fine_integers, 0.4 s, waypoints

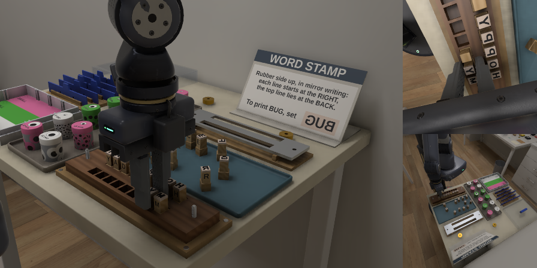R 248 -246 40, -1 0 -100, 92 -39 -1, 19. Base. Camera -165 -457 333, 86 30 -41, 34 -94 1
24777,-24628,3985,-26095,-17370,55,1923,0,0,0

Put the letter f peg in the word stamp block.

25098,-24618,6541,-26164,-17251,57,1923,-13,-11,0
